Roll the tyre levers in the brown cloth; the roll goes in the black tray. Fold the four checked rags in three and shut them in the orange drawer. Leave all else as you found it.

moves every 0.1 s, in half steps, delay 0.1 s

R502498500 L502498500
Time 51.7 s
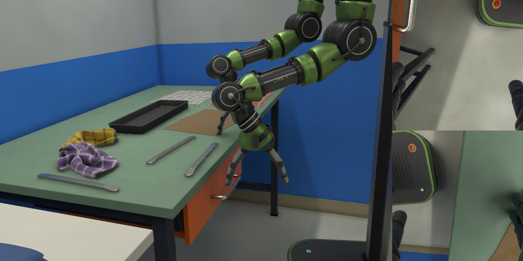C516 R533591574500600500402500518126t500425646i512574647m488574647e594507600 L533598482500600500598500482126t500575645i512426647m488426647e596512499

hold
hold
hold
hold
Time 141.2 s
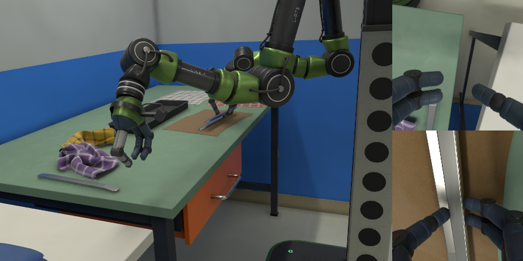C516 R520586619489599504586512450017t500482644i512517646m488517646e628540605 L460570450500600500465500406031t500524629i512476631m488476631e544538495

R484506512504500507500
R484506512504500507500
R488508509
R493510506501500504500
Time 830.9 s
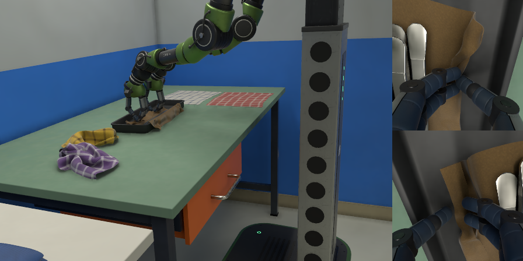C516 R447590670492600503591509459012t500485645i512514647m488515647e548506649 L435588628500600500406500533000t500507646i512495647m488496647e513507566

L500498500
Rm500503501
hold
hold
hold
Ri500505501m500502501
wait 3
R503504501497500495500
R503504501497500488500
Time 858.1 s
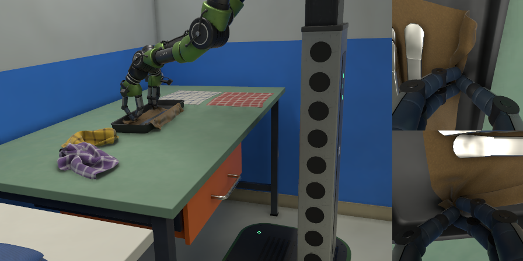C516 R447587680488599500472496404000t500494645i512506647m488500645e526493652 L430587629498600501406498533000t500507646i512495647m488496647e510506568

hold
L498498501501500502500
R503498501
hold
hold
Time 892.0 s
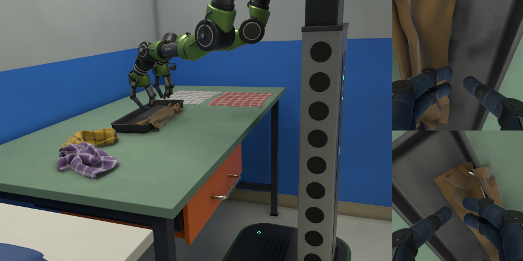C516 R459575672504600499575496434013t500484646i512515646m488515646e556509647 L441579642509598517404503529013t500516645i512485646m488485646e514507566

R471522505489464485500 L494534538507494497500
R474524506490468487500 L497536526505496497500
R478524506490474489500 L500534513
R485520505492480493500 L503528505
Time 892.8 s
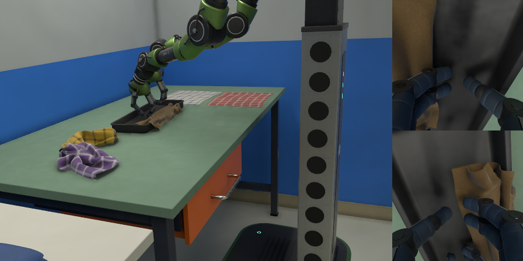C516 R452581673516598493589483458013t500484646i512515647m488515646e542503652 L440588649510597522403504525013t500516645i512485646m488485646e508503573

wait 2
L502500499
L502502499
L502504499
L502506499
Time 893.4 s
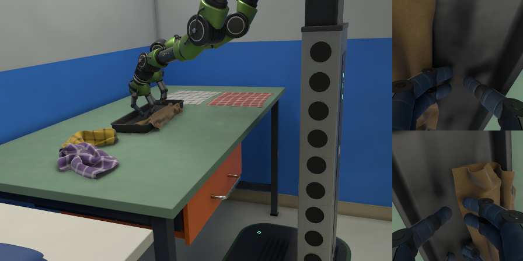C516 R452581673516598493589483458013t500484646i512515647m488515646e542503652 L440589649510597522403504525013t500516645i512485646m488485646e508503574

L502506499
L502506499
L502506499
L502508499i500500501
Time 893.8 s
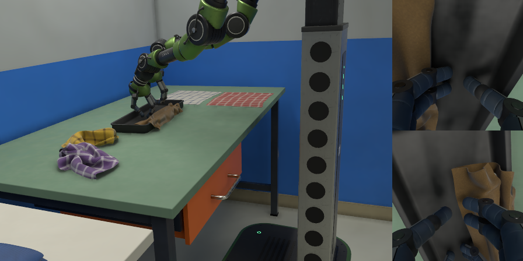C516 R453581673516599493589483458013t500484646i512515647m488515646e542503652 L440589649510597522403504525013t500516645i512485646m488485646e508503574

L502498499
hold
hold
hold
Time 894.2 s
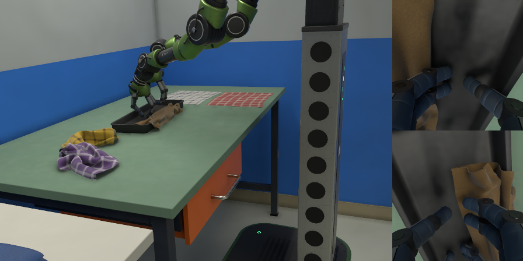C516 R452582673516598493589483458013t500484646i512515647m488515646e542503652 L440589649510597522403504525013t500516645i512485647m488485646e508503574

hold
hold
hold
R502504499 Li500500501
R502508499
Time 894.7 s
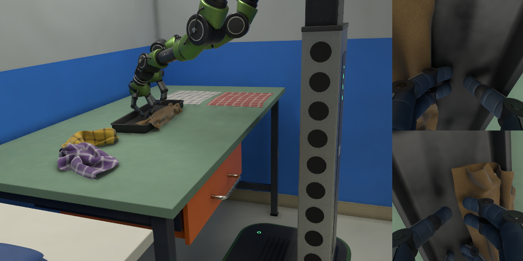C516 R453581673516599493589483458013t500484646i512515647m488515646e542503652 L440589649510597522403504525013t500516645i512486647m488485646e508503574

R504510498
R504512498
R504512498501500502500
R504512498 Li500499500
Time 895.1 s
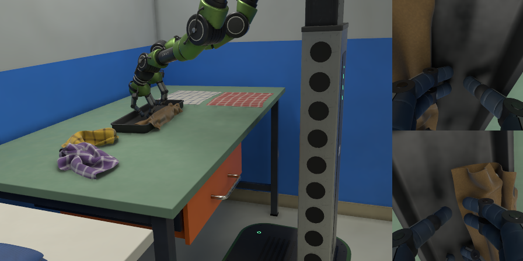C516 R453583673516598493589483458013t500484646i512515647m488515646e542503652 L440589649510597522403504525013t500516645i512486647m488485646e508503574

R504512498
R504512498
R502512499
R502510499
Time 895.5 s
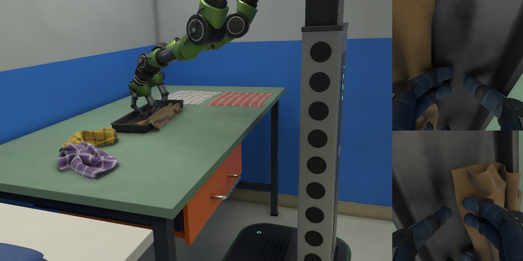C516 R453585673515599493589483458013t500484646i512515647m488515646e542503652 L440589649510597522403504525013t500516645i512486647m488485646e508503574

R504510498501500502500
R504512498
R504512498
R504512498 Li500499500
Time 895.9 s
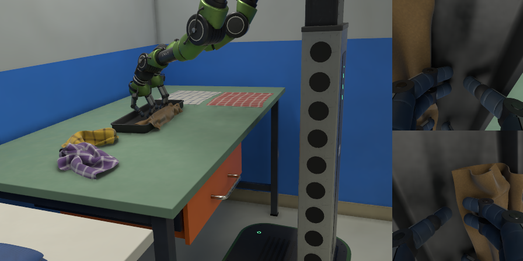C516 R453587673515599494589484458013t500484646i512515647m488515646e542503652 L440589649510597522403504525013t500516645i512486647m488485646e508503574

R504512498
R504510498
R502506499
R502504499
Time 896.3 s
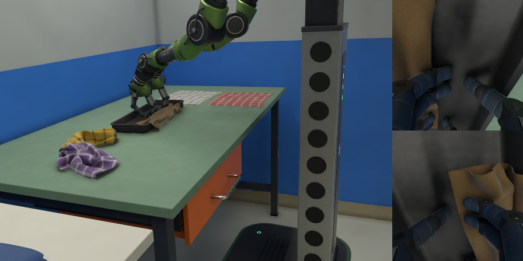C516 R453590673515599494589484458013t500485645i512515647m488515646e541502652 L440589649510597522403504525013t500516645i512486646m488485646e508503574

R502498499 L502498499
hold
Rt500498501 Li500498501
hold
Rt500498500
Rt500498500
Rt500498500
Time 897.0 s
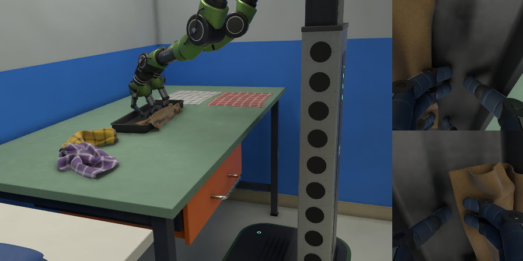C516 R453590673515599494589484458014t500484645i512515647m488515646e541502652 L440589649510597522403504525013t500516645i512485647m488485646e508503574

hold
Rt500498501
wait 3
Rt500500501m500499500 Li500499500
R504500498t500505500i500495500m500495500
R507500497t500505500
R511500495t500506499i500495500m500495500
R513498494t500506500i500495500m500495500 Li500500501
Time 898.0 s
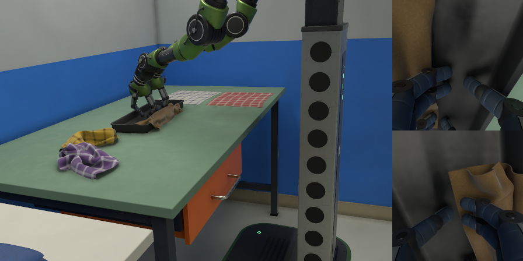C516 R454590673515599494589484458006t500488646i512511647m488511647e541502652 L440589649510597522403504525014t500516645i512485646m488485646e508503574

R513498494t500505500i500495500m500495500
R511500495t500505500i500495500m500495500
R511502495t500505500i500495500m500495500
R509504496t500505500i500495500m500495500
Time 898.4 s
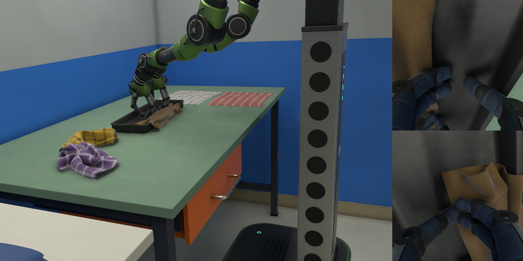C516 R456590672515599494589484458000t500494646i512506647m488505647e543504652 L440589649510597522403504525013t500516645i512485647m488485646e508503574

R507506497t500502499i500498499m500498499
Rt500508496i500494497m500493497
Rt500514493i500489495m500489495
R505504497t500516492i500487495m500487494 Li500500499
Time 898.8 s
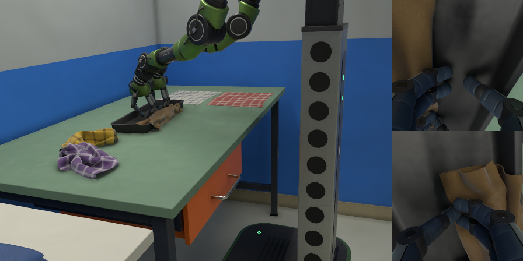C516 R456590672514599494589484458000t500496645i512503646m488503647e544504651 L440589649510597522403504525013t500516645i512485647m488485646e508503574

Ri500488495
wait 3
L502502499
L502504499
L503506501
Li500500501
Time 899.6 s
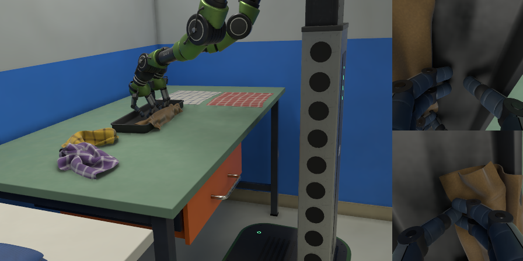C516 R456590672514599494589484458000t500497645i512502646m488502646e544504651 L440589649510597522403504525013t500516645i512485646m488485646e508503574

hold
L502506499
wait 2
Li500500502
R504504500
R504508500
R504510500
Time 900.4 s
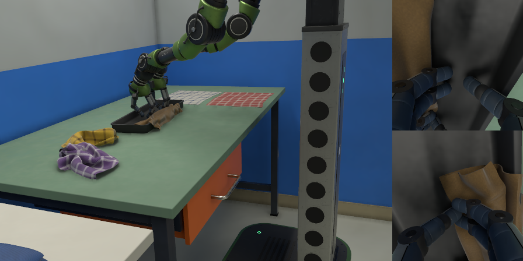C516 R456590672514599494589484458000t500497645i512502646m488502646e544504651 L440589649510597522403505525013t500516645i512486646m488485646e507503575

hold
R504512498
hold
hold
Li500499501
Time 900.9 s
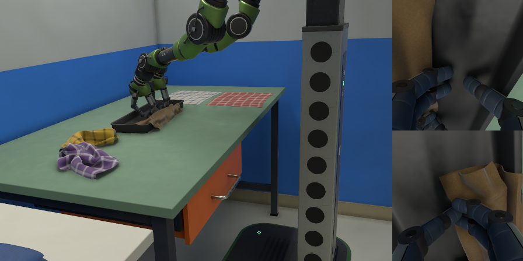C516 R456590672514599494589485458000t500497645i512502646m488502646e544504652 L440589649510597522403504525013t500516645i512486646m488485646e507502575

hold
R506512499
hold
Li500499501
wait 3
R504512500
R503510501 Li500499501
R501510502
R497512504
R495512503 Li500498502
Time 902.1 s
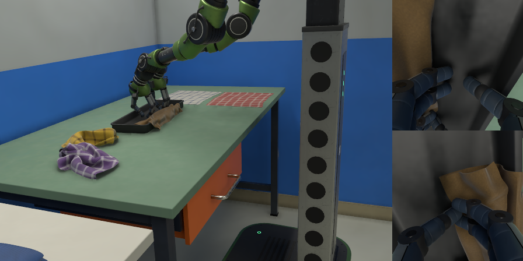C516 R456590672514599494589484458000t500497645i512502646m488502646e543504652 L440589649510597522403504525013t500516645i512486646m488485646e507502575

R493510503
R494510505
R494510505
R495512504
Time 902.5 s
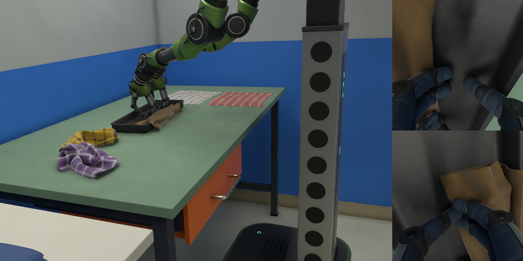C516 R455590672515599494589484458000t500497645i512502646m488502646e541502652 L440589649510597522403504525013t500516645i512486647m488485646e507502575

R495512504
hold
hold
hold
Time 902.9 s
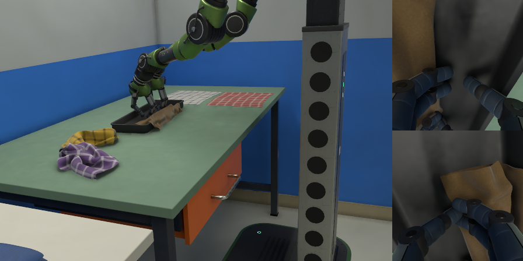C516 R454590673515599494589484458000t500497645i512502646m488503646e540502652 L440589649510597522403504525013t500516645i512486647m488485646e507502575

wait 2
R501510502 Li500497501
hold
R497510504501500502500
R495510504502500504500
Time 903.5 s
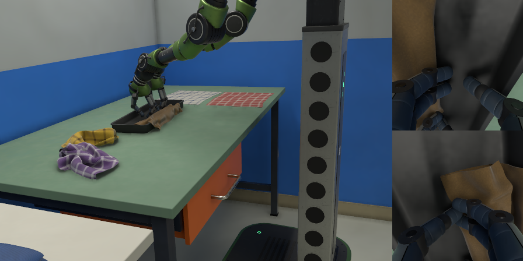C516 R453590673515599494589484458000t500497645i512502646m488503646e540502653 L440589649510597522403504525013t500516645i512485646m488485646e507502575

R494510505
R494510505503500505500
R494510505
R495510504503502505500 Li500498502
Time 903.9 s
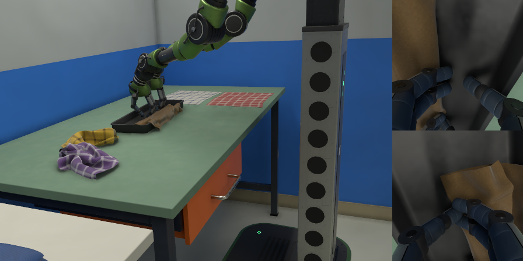C516 R452590674512599495590487458000t500497645i512502646m488503646e539501653 L440589649510597522403504525013t500516645i512485646m488485646e507502575

R495510503
R496510502502500504500
hold
R501510502
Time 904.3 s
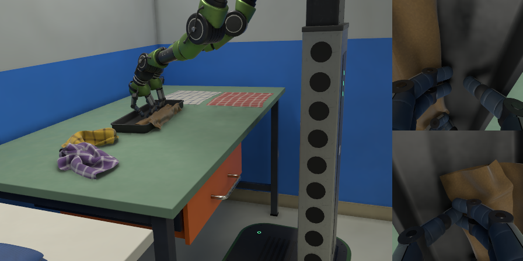C516 R450590674510599496590489458000t500497645i512502646m488503646e539501653 L440589649510597522403504525013t500516645i512486647m488485646e507502575

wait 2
R503502501 L504500498
R503496501 L504494498
R503490501 L504488498
R503484501 L504482498
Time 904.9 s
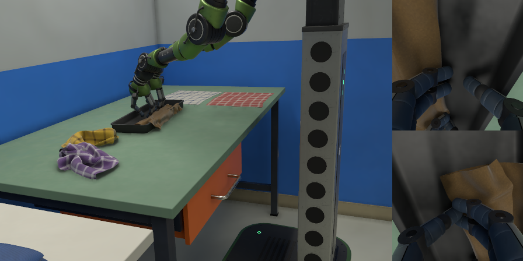C516 R450590674510599496590489458000t500497645i512502646m488502646e540502653 L440589649510597522403504525013t500516645i512485647m488485646e507503574

R504484498 Li500499500
L504488498i500501499
hold
hold
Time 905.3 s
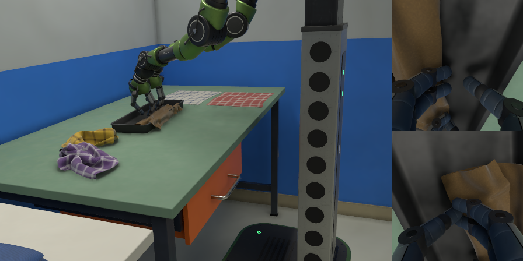C516 R450588674510599496590489458000t500497645i512502646m488502646e541502652 L440587649510597522403504525014t500516645i512484648m488485646e509504573

Rt500498500i500502500m500502500 Li500501499
hold
Rt500498500
Rt500503499i500498499m500498499
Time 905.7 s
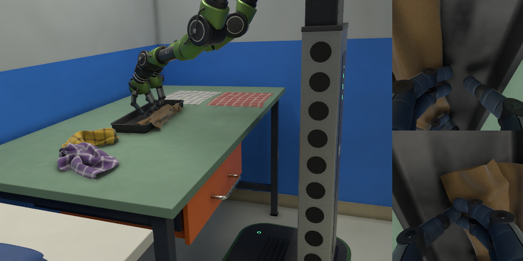C516 R450588674510599496590489458000t500495645i512504647m488504646e541502652 L440587649510597522403504525013t500516645i512486646m488485646e509504573

Rt500502499i500498499
R502498499
hold
Rt500497501i500503501m500503501 Lt500509500i500491500m500491500
R502496499t500477504i500521504m500521504 L501498497t500517500i500482500m500483500
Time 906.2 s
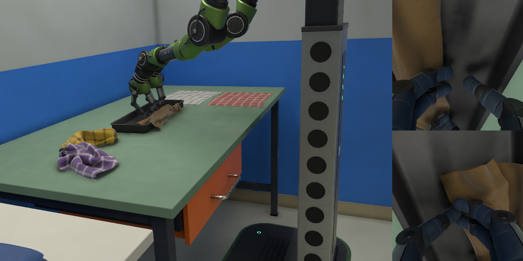C516 R450588674510599496590489458000t500495645i512504646m488504646e541502652 L440587649510597522403504525013t500516645i512486646m488485646e509504573

R502494499501500502500t500461503i500543502m500543502 L500496496498500501500t500524500i500476500m500476500
R501492497502500504500t500460500i500546499m500546499 L501492493497500504500t500526500i500473500m500473500
R501490497503500505500t500468497m500535497 L502488490t500526500i500474500m500474500
R500486496503500505500i500519497m500519497 L499486487496498506500t500526499
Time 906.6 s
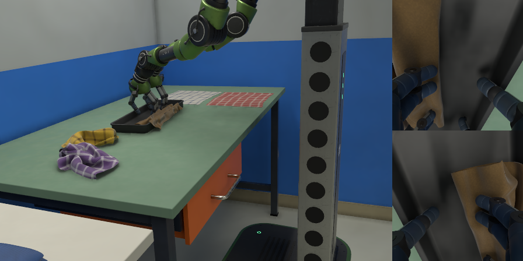C516 R450587674509599496590490458060t500461648i512538650m488538650e542503652 L440586649510597521403504525057t500536646i512462647m488462647e509504573

R500482496503500505500t500490498i500510498m500508498 L498482486496498506500t500522498
R500482496503500507500t500493498i500510498m500505499 L496480482494498507500t500519497i500492499
R500478496504500509500t500498500i500502500m500501500 L496478482493498508500t500516497i500491499m500498500
R500478496504500509500 L498480481494498510500
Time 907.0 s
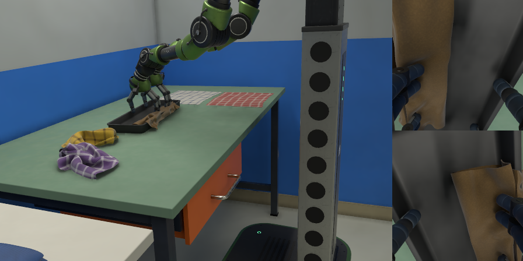C516 R450585674505600498590494458097t500442645i512558646m488556646e545504651 L440584646506598519403501524098t500560645i512446647m488445647e512505571

R500478496504498509500i500499500 L498480481494498510500t500507498
R500478496504498509500i500499500 L498480481495498509500t500504499i500499500
R500482496503498507500 L499482478495498509500t500494501i500501500
R500482496503500507500 L501484478493498508500t500490502
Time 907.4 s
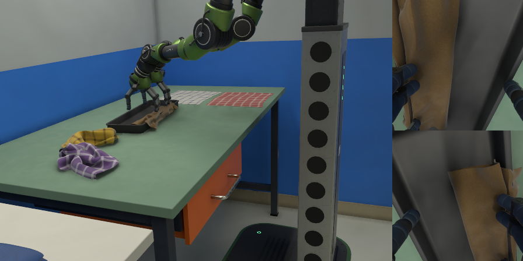C516 R450582673501600500591499458097t500443646i512556647m488556647e548506650 L439581644502599516403498523107t500568643i512442646m488444647e513506569

R500486496504500509500 L501486478493498508500
R500488496504500509500 L500488480494498510500t500495501
R500492496504498509500 L501492478494498510500i500501500
R499492494503498507500 L501492478495500509500
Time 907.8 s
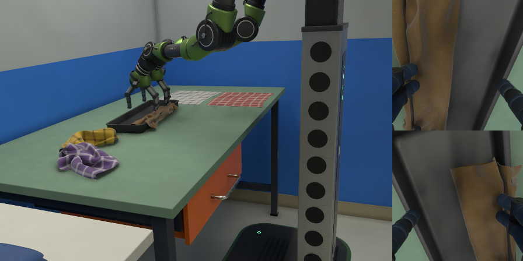C516 R449579673496600502591505459096t500443646i512556647m488556647e552507649 L439579640496599512403493522097t500558645i512443646m488444647e516508566

R499496494503498507500 L501494478495500509500
R499496494503500507500 L501496478495500509500
R499498494504500509500 L502498477495498509500
R499498494504500509500 L501498478495498509500
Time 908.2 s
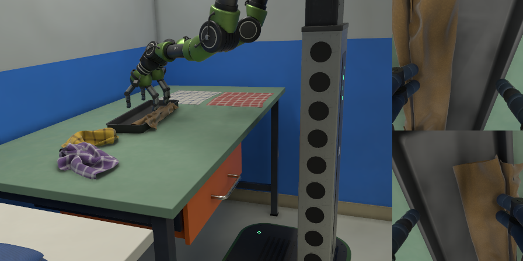C516 R449579672492600504591509459096t500443646i512556647m488556647e553508649 L439578637492599509403490523096t500557646i512444646m488444647e518509564

R498498492502498510500 L501498478495500509500
R501498493503498507500 L501498478494500510500
R501498493503498507500 L501498479495500509500
L501498484496500506500
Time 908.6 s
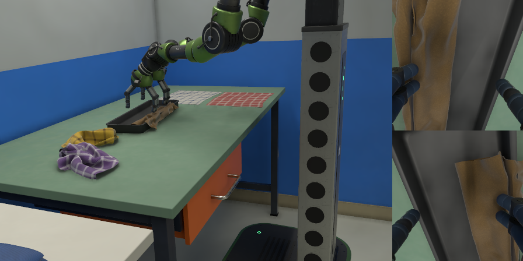C516 R448578671487599506591514460096t500443646i512556647m488556647e555509648 L439578633487599506404486522096t500557646i512444646m488444647e520510562

R501500497502500504500 L503498488497500504500
L502500490497500504500
R501500497501500502500
hold
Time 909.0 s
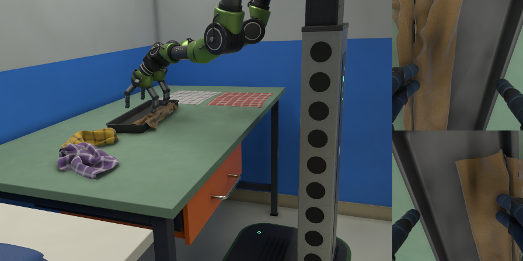C516 R448578671485599507590517461096t500443646i512556647m488556647e556509647 L439578631484599504404483523096t500557646i512444646m488444647e522510561

hold
R502498499
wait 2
R497498504 L501496497
R494498507
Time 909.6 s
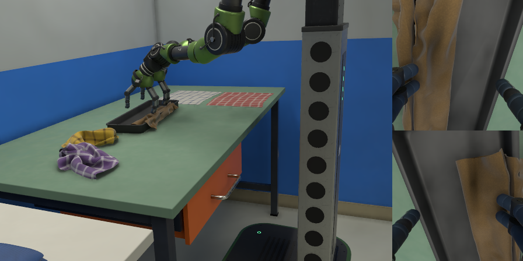C516 R448579671485599507590517461096t500443646i512556647m488556647e557509647 L439578630483599504404483523096t500557646i512444646m488444647e522510561

R487498515499500498500 L501494497
R481498520498500496500 L501492497
R474500525498500496500 L498490496
R473502528498500496500 L498490496
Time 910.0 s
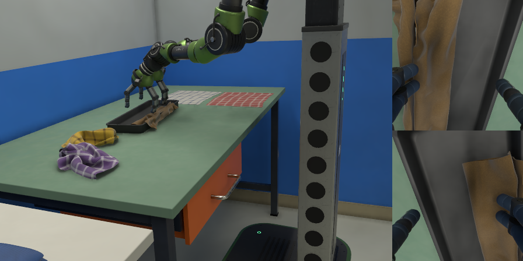C516 R446579673486599507591516461096t500443646i512556647m488556647e554508648 L438577630483599504404483523096t500557646i512444646m488444647e522510560

R473508528498500496500 L499492494
R475514527 L499492494
R482522522499500498500 L499492494
R485528516 L500492496
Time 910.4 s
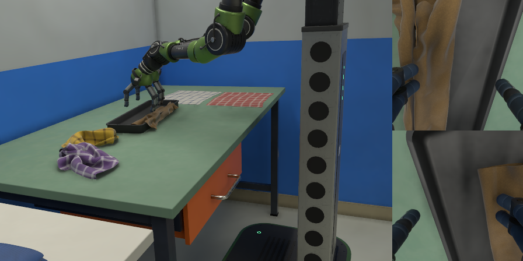C516 R441580678488599506591514460096t500443646i512556647m488556647e547505651 L438576629483599504404483523096t500557646i512444646m488444647e522510560

R492532511 L500492496
R496534506 L500494496
R499528503
R502520499
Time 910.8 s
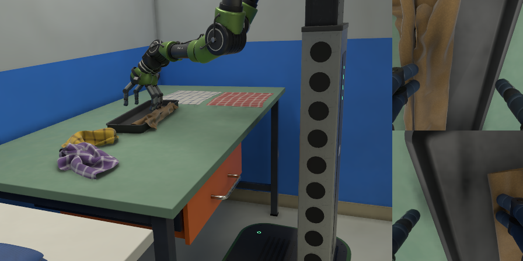C516 R439586680488599505591513460096t500443646i512556647m488556647e542503652 L438575629483598504404483523096t500557646i512444646m488444647e522511560

R504514498 L501498497
hold
Rm500499501
hold
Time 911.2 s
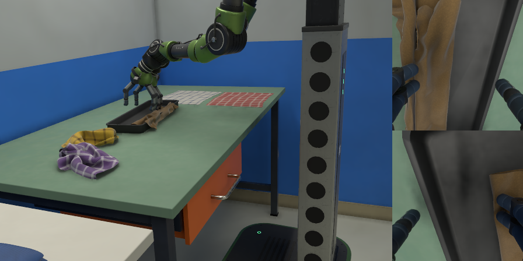C516 R439587680489599505591512460097t500443646i512556647m488557646e540501653 L438575628483598504404483523096t500557646i512444646m488444647e522511560

hold
L502498499
R508508498t500507500i500492500m500489501
R512508497t500511500i500488500m500486501
R514508496t500511500i500488500m500485501
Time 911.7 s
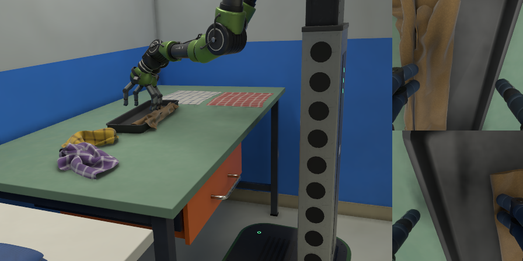C516 R439587680489599504591512460094t500444646i512555647m488557646e539501653 L438575628483598504404483523096t500557646i512444646m488444647e522511559

R511502495t500511499i500489500m500494500
R511496495t500504500i500495500m500495500
R511496495t500505500i500496500m500496500
R512498497m500497500
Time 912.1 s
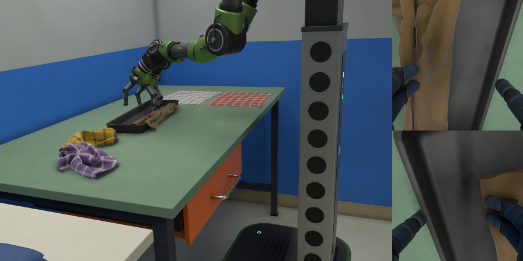C516 R440588679488599505591513460068t500456645i512541647m488542646e542503652 L438575628483599504404483523096t500557646i512444646m488444647e523511559

R511498495t500511499i500493500m500493500
R511500495t500519497i500488499m500488499
R511504495t500520496i500486498m500487498
R511508495t500497500i500505500m500504500
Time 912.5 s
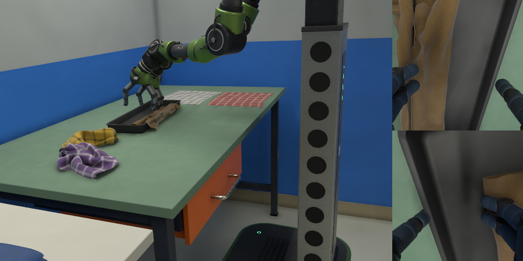C516 R442588679488599505591513460054t500463645i512535646m488535646e544504652 L438575628483599504404483523096t500557646i512444646m488444647e523511559

R509506496t500489502i500509501m500509501
R507504497t500486502
Rt500495500
Ri500503500m500502500
